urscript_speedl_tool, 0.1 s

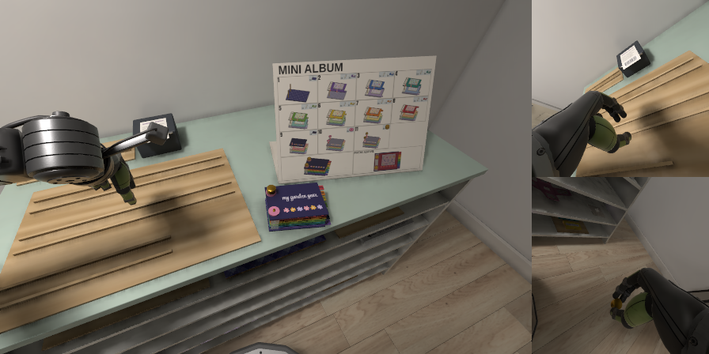R 400 867 -87, 0 100 1, 57 -1 82, 15, tips 15 29 124, 24 59 125, 6 59 126, -10 43 56, -22 42 51. L -281 359 308, -3 100 3, 55 4 -83, 27, tips 15 -26 125, 24 -68 125, 6 -68 125, -10 -40 66, -21 -39 60. Base. Head 6 46. Camera 1270, 0 72 70, 100 0 0

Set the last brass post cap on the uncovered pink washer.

speedl(in_tool([0.117, 0.164, -0.110, 0.00, -0.01, -0.23]), a=5) # right
rq_move(255) # right
set_thumb([0.000, 0.000, 0.000]) # right
set_index([0.000, 0.000, 0.000]) # right
set_middle([0.000, 0.000, 0.000]) # right
set_ring([0.000, 0.000, 0.000]) # right
set_little([0.000, 0.000, 0.000]) # right
speedl(in_tool([0.071, 0.004, 0.013, 0.01, 0.02, 0.51]), a=5) # left
rq_move(184) # left
set_thumb([0.000, 0.000, 0.000]) # left
set_index([0.000, 0.000, 0.000]) # left
set_middle([0.000, 0.000, 0.000]) # left
set_ring([0.000, 0.000, 0.000]) # left
set_little([0.000, 0.000, 0.000]) # left
set_base([0.000, 0.000, 0.00])
set_head([0.00, 0.00])
